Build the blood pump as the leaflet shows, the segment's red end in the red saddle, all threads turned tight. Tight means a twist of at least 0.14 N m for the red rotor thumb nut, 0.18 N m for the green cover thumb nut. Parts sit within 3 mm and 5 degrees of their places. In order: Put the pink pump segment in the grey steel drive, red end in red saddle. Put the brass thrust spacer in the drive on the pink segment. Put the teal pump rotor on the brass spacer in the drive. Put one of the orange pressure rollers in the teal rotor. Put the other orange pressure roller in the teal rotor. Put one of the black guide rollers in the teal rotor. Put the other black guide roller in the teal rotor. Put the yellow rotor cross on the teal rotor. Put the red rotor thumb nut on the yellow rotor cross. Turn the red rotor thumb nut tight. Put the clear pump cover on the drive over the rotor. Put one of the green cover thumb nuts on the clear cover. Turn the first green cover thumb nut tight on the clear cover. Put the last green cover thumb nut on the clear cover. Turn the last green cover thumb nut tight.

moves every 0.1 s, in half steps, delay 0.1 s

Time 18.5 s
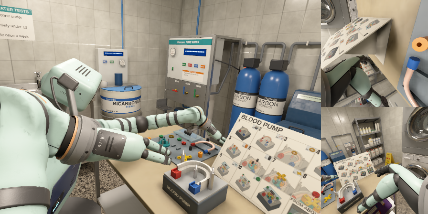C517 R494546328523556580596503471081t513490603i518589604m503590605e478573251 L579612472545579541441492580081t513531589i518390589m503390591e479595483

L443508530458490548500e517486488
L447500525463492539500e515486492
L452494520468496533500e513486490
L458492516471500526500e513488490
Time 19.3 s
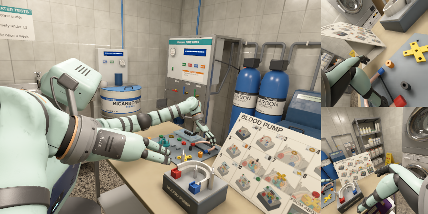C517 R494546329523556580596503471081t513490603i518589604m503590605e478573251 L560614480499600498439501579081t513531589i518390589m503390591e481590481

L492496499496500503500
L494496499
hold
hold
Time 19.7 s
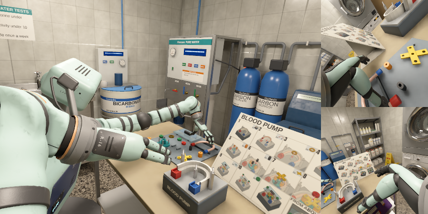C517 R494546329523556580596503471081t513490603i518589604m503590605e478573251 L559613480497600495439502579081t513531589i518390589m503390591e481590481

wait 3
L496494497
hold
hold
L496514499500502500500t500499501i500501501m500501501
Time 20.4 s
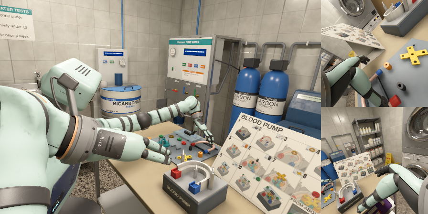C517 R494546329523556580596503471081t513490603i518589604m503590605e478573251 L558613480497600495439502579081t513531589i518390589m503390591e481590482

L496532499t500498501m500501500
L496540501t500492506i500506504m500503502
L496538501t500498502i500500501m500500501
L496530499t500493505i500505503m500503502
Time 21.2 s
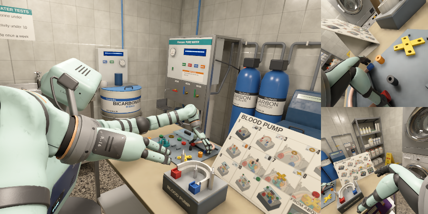C517 R494546329523556580596503471081t513490603i518589604m503590605e478573251 L558625480497600495439502580081t513526593i518395594m503393593e479596482

L496496499t500503499i500499500m500501502
Lt500507496i500496498m500505505
Lm500512508
Lt500501500i500499500m500505504
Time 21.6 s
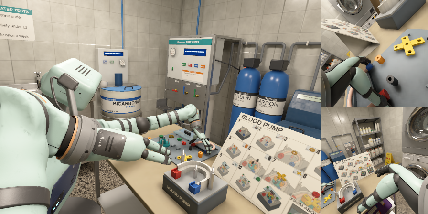C517 R494546329523556580596503471081t513490603i518589604m503590605e478573251 L558625480497600495439502580081t513527593i518395594m503395596e479596482

Lt500491506i500506504m500500499
Lt500498501i500502501m500502501
Lt500495503i500506504m500505503
Lt500503498i500509506m500499500
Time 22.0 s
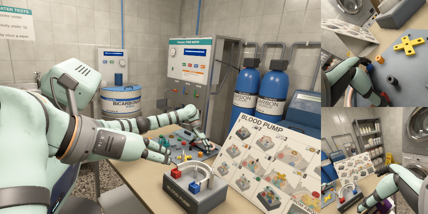C517 R494546329523556580596503471081t513490603i518589604m503590605e478573251 L558625480497600495439502580081t513525594i518398595m503401600e479596482

Lt500494503i500503501m500501499
Lt500485507i500507502m500505500
Lt501474510i500511503m500510502
Lt501478508i499512504m500510502
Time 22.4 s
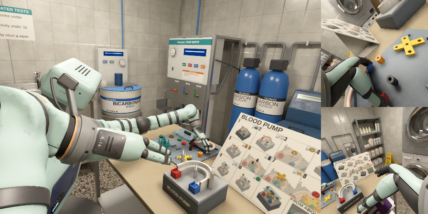C517 R494546329523556580596503471081t513490603i518589604m503590605e478573251 L558625480497600495439502580081t513521597i518402598m503402600e479596482

Lt501476508i499516506m500513504
Lt500476507m500514504
Li500516505
hold
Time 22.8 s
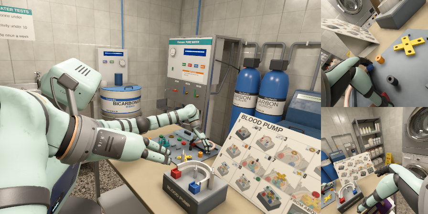C517 R494546328523556580596503471081t513490603i518589604m503590605e478573251 L558625480497600495440502580081t514520598i517403599m503402601e479596482

hold
L498480498
L497460496
L492438489
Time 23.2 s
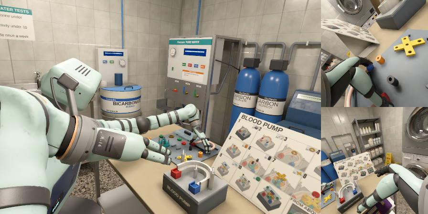C517 R494546329523556580596503471081t513490603i518589604m503590605e478573251 L558623480497600495440502580081t514520598i518403599m503403601e480594482

L489424475
L482416458498500502500t499477507
L476416443
L475418435496500503500
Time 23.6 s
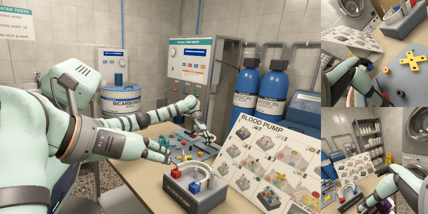C517 R494546329523556580596503471081t513490603i518589604m503590605e478573251 L556607473496600495439502580081t513520598i518403599m503403601e478588484

L473422431
L472428423496500503500
L469438417
L466452412496500503500
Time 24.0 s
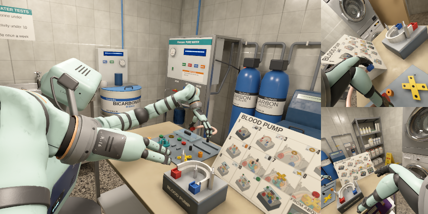C517 R494546329523556580596503471081t513490603i518589604m503590605e478573251 L550591457494600494439502579081t513521598i518404599m503403601e477583485

L465466406496500503500
L465482402
L462492400496500503500t499478507m501513503
L462496398
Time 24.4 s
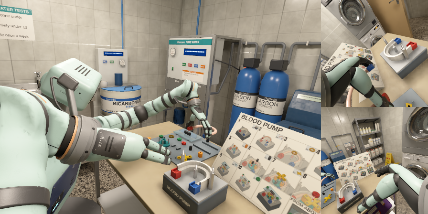C517 R494546328523556580596503471081t513490603i518589604m503590605e478573251 L543585436493599493439502579081t513521598i518404599m503403601e478581484

L462498398
L462498400e529508474
L462498400496500503500
L462500400
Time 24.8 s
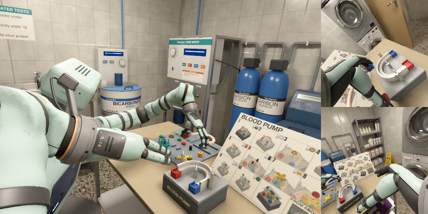C517 R494546328523556580596503471081t513490603i518589604m503590605e478573251 L535585414492599492439502579081t512521598i518404599m504404602e483582480

L463500402
L466508414498500500500
L473518431
L482532458
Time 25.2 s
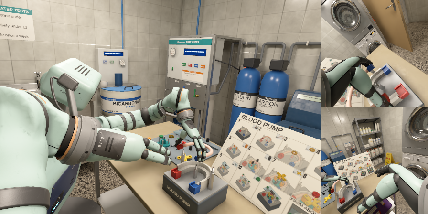C517 R494546328523556580596503471081t513490603i518589604m503590605e478573251 L528587396491599491438502579081t512521598i518404599m504404602e488581474

L491544481498500500500t501478506i499515504m500513502e507540491
L497542494
L498532500
L498516500
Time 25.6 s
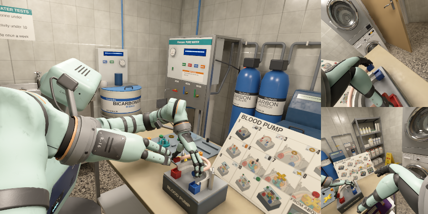C517 R494546328523556580596503471081t513490603i518589604m503590605e478573251 L526597390491599490438502579081t514520598i518404599m504403602e490588472

Lt499480506i499517505
hold
hold
hold
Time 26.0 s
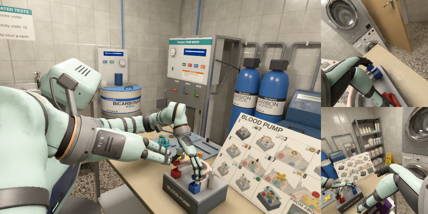C517 R494546328523556580596503471081t513490603i518589604m503590605e478573251 L526598390491599490438502579081t514520598i517403599m503403602e489589472

Lt497480506i500517505
L498496502
hold
L498498502
hold
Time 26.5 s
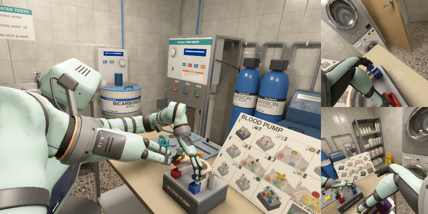C517 R494546328523556580596503471081t513490603i518589604m503590605e478573251 L526598390491599490438502579081t513520598i518404599m504403602e489589472

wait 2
L498498500502500498500
L498500500505498493500
L498500500505498493500
L498502502t498481506m500514503
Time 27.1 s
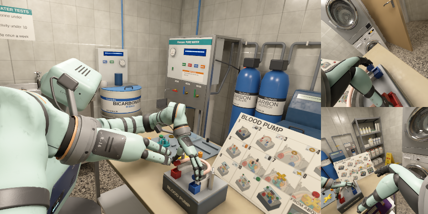C517 R494546328523556580596503471081t513490603i518589604m503590605e478573251 L526599390494600492438502578081t513520598i518404599m504403602e489588472

L498506502
L496506501
L496506501
L498508500
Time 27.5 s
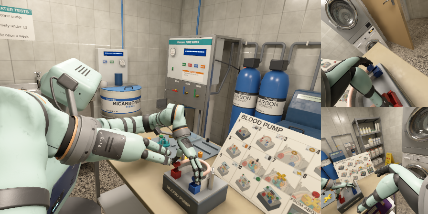C517 R494546328523556580596503471081t513490603i518589604m503590605e478573251 L526600390494600493438502578081t513521598i518404599m504403602e489589473

L498508500
L498508500
L498508500t500482506i499517505m500514502
L498508500
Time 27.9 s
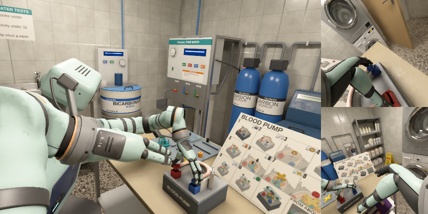C517 R494546328523556580596503471081t513490603i518589604m503590605e478573251 L526603390494600493438502578081t512521598i518404599m504403602e489591473

L498504500
L498496500
L498496500
hold
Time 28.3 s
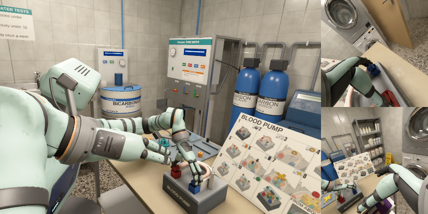C517 R494546328523556580596503471081t513490603i518589604m503590605e478573251 L526603390494600492438502578081t513521598i517404600m503404602e489591473

hold
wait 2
Lt498483506i500516504m501512502
Lt498493503i500507502m500505501
Lt501500500i500499500m500499500
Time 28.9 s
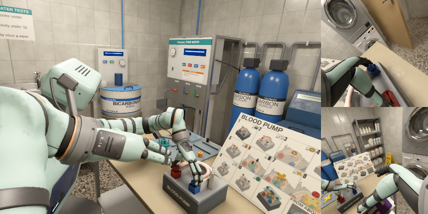C517 R494546328523556580596503471081t513490603i518589604m503590605e478573251 L526603390494600493438502578081t513521598i518404599m504404602e489591473

Lt500501499i500499499m500499499
Lt500502499i500499499m500499499
Lt499502498i500499499m500499498
Lt500504496i500497497m500497497
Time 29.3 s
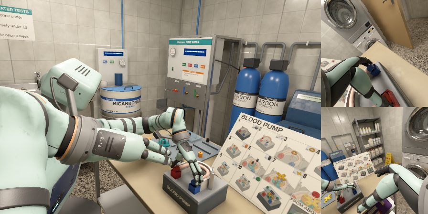C517 R494546328523556580596503471081t513490603i518589604m503590605e478573251 L526604390494600493438502578081t513523597i518402598m503401600e489591473

Lt500503497i500495497m500494496
Lt500501499i500496498
L498492500m500497498
L498484500
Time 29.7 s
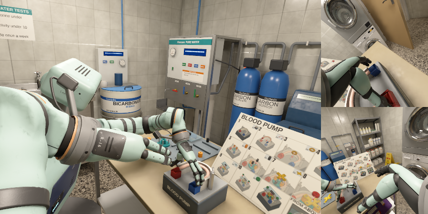C517 R494546328523556580596503471081t513490603i518589604m503590605e478573251 L526603390494600493438502578081t513526594i518397595m503396597e489591473

L498480502
L498482502
L498488500
hold
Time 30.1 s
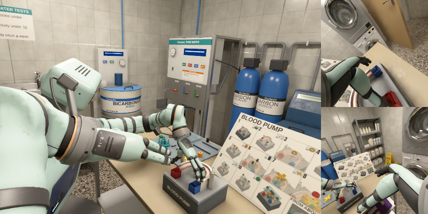C517 R494546328523556580596503471081t513490603i518589604m503590605e478573251 L526600390494600493438502578081t513525595i518397595m503396596e489589473

hold
hold
R496490501e485492490 L496490501502500498500e498488500
R492478501500500498500e456472474 L494476501e490462503
R490464499e437454468 L494460501e482442504
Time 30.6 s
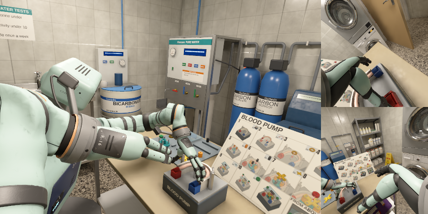C517 R494544328523556580596503471081t513490603i518589604m503590605e473570249 L526598390495600494438502578081t513525595i518397595m503396596e488584473

R490452499e434444471 L492450501e480434503
R492444501e436436476 L494444501e482432498
R498446502e445436483 L500446500e483436496
R502450502e454442486 L502452500e483440496
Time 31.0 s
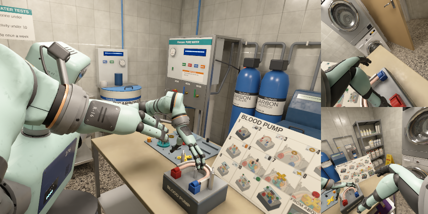C517 R492532328523556580596502471081t513490603i518589604m503590605e459555243 L525586390495600494438502578081t513525595i518397595m503396596e484568474

R500456500e460448489 L500458502500500498500e483448496
R500458500e462448491 L498456502e485450496
R498458500e467450494 L498458500e487452494
R498456500e471448496 L498458500e489452493
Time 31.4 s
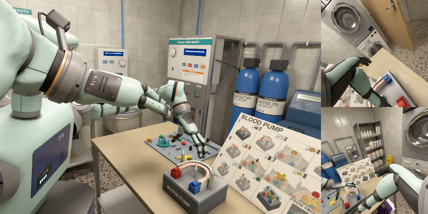C517 R492523328523556580596503471081t513490603i518589604m503590605e451542241 L526577390496600494438503578081t513525595i518397595m503396596e480556473

R500458502e473448496 L500458500e489454493
R502458502e473448496 L500458500e491454493
R502462500e475452497 L500464502500500502500e491458493
R500470500e475456495 L500472502e491462495
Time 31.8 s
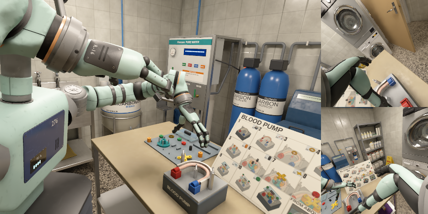C517 R493514328523556580596503471081t513490603i518589604m503590605e445531241 L526568390495600494438502578081t513525595i518397595m503396596e478546472

R500478500e475462495 L500480500e492468497
R500490500500500502500e486478498
R500498500e496496499
hold
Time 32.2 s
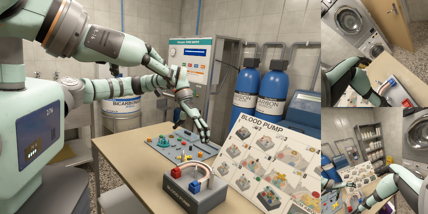C517 R493512328522556580596504471081t513490603i518589604m503590605e441525240 L526566390495600494438502578081t513525595i518397595m503396596e477542471

hold
hold
hold
Lt500498501i499502501m500506502
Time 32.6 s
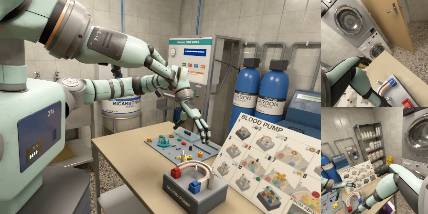C517 R494512328522556580596504471081t513490603i518589604m503590605e441525240 L526566390495600494438502578081t513525595i518397595m503396596e477542471

Lt500494504i497506505m500532502
Lt501490506i496511507m501557487
Lt498487507i496512507m501556470
Lt499490505m501535466
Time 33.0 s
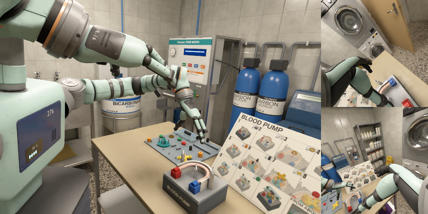C517 R494512328522556580596504471081t513490603i518589604m503590605e441525240 L526566390495600494438502578076t513517600i514406602m504450586e477542471

Lt501494503i499505502
hold
Lt501500500m500501496
hold
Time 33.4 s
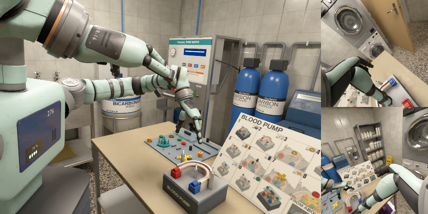C517 R494512328522556580596504471081t513490603i518589604m503590605e441525240 L526566390495600494438502578061t514511603i513411604m505463563e477542471

Lt499500500
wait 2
L497498506500496498500t500492501i500508501
L496500515497490496500t500489498i499514494
L495504525497484492500t500485492i500516488
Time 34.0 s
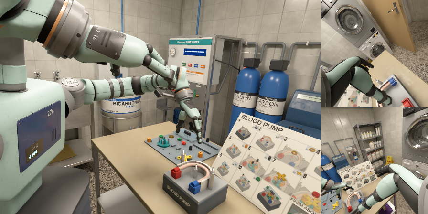C517 R494512328522556580596504471081t513490603i518589604m503590605e441525240 L526566391496600493436503577055t513507604i513416605m505463562e476542472

L495506535498478488500t500486487i500512487
L494510543498472486500t500489489i500503494
L494510547498468486500t500497494i500503498
L494510549498466486500t500498497i500502499
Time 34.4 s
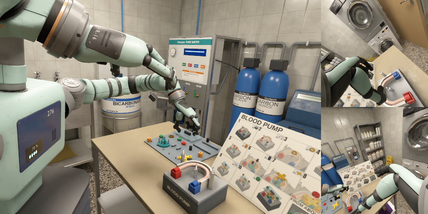C517 R494512328522556580596504471081t513490603i518589604m503590605e441525240 L526569400508599492422511561030t513490591i513431592m505463562e468542481

L494512549498466484500t500498499i500504498
L494512547498468484500t500499500i500500499
L494512547498468486500i500500501
L492514549496466486500i500499501
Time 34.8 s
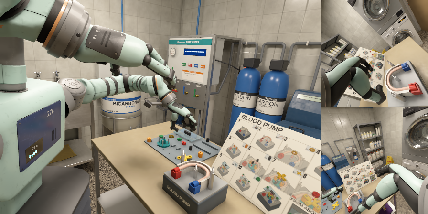C517 R494512328522556580596504471081t513490603i518589604m503590605e441525240 L526572411521597493411522539028t513489591i513433591m505463562e459542488

L493514551496466486500
L495514553496466486500
L495516553496466488500
L495518553497466490500
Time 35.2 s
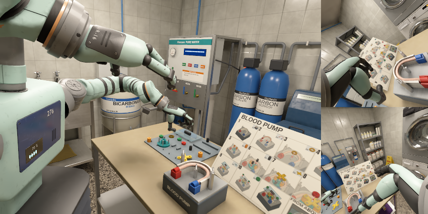C517 R494512328522556580596504471081t513490603i518589604m503590605e441525240 L525576423532595497406532514028t513489591i513433592m505463562e452544493

L496518557497464490500
L494520561495464493500
L494522561495464493500
L494522561495464493500
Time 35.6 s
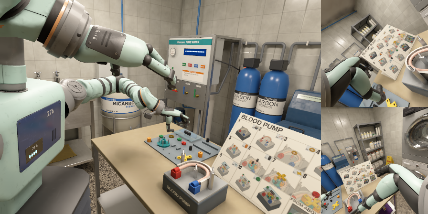C517 R494512328522556580596504471081t513490603i518589604m503590605e441525240 L525580435538593502408538490028t513489591i513433592m505463562e447545495

L494522563493466495500
L494524563493466495500
R498498500 L496522563493464495500
L496522563493464495500
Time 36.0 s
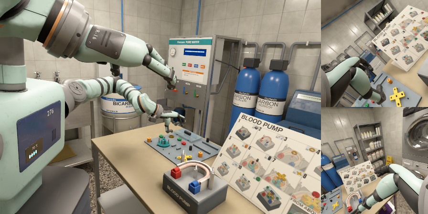C517 R494512328522556580596504471081t513490603i518589604m503590605e441526240 L524587451541591508417540461028t513489591i513433592m505463562e442546498

L494524563493464495500
L495524565493464495500
L495526567491464495500
L495528569490464497500e492500503
